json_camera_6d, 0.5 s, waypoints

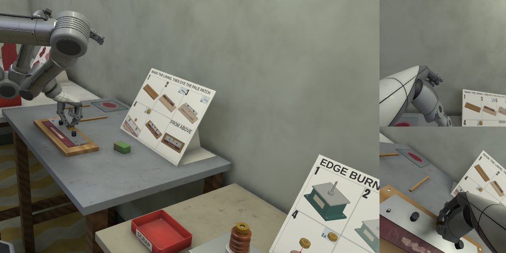R -482 -12 1407, -8 94 34, 80 -14 58, 3, tips 17 40 132, 26 63 134, 6 55 132, -11 46 61. L -439 -369 1532, 67 72 -18, -65 44 -62, 104, tips 9 10 133, 25 -112 135, 7 -113 135, -11 -113 131. Camera 558, 9 -94 -34
{"right": {"position": [-0.482, -0.012, 1.407], "rotation": [-0.594, -0.322, 0.737, 0.800, -0.140, 0.584], "gripper": 0.003, "thumb": [0.017, 0.040, 0.132], "index": [0.026, 0.063, 0.134], "middle": [0.006, 0.055, 0.132], "ring": [-0.011, 0.046, 0.061]}, "left": {"position": [-0.439, -0.369, 1.532], "rotation": [0.367, -0.533, -0.762, -0.647, 0.443, -0.621], "gripper": 0.104, "thumb": [0.009, 0.010, 0.133], "index": [0.025, -0.112, 0.135], "middle": [0.007, -0.113, 0.135], "ring": [-0.011, -0.113, 0.131]}}

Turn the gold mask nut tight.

{"right": {"position": [-0.478, -0.011, 1.406], "rotation": [-0.892, -0.225, 0.393, 0.444, -0.264, 0.856], "gripper": 0.030, "thumb": [0.014, 0.026, 0.134], "index": [0.025, 0.073, 0.136], "middle": [0.007, 0.075, 0.135], "ring": [-0.011, 0.044, 0.071]}, "left": {"position": [-0.437, -0.368, 1.533], "rotation": [0.366, -0.534, -0.762, -0.647, 0.443, -0.621], "gripper": 0.104, "thumb": [0.009, 0.010, 0.133], "index": [0.025, -0.112, 0.135], "middle": [0.007, -0.113, 0.135], "ring": [-0.011, -0.113, 0.131]}}
